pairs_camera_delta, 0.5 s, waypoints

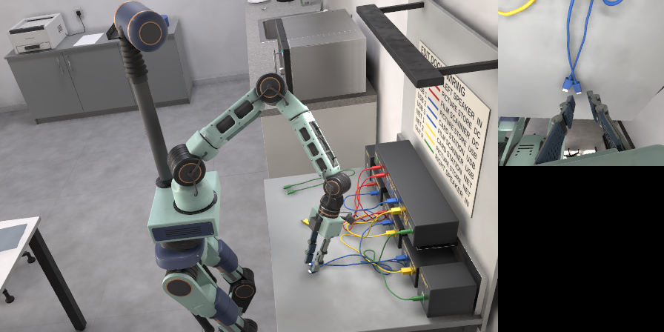R 207 308 1492, -20 90 39, 46 44 -77, 31. Base. Camera 1160, -13 -82 -55

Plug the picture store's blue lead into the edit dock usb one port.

position x=+14 y=+25 z=+11 rotation rx=-0.1 ry=-0.5 rz=-0.4 | base forward=+0 left=+0 turn_left=+0.0
